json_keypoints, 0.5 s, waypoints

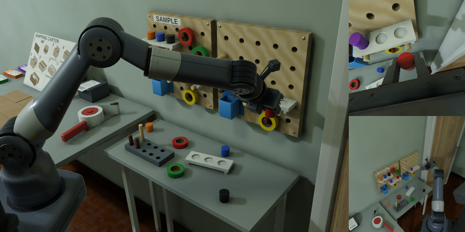R 317 -655 296, 61 -37 -70, -51 -86 0, 31. Camera -618 -588 793, 85 20 -48, 19 -98 -8
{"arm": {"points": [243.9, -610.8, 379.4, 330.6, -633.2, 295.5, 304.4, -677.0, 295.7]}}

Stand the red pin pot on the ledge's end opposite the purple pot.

{"arm": {"points": [310.1, -646.3, 400.8, 387.7, -683.1, 316.4, 377.0, -700.5, 316.7]}}
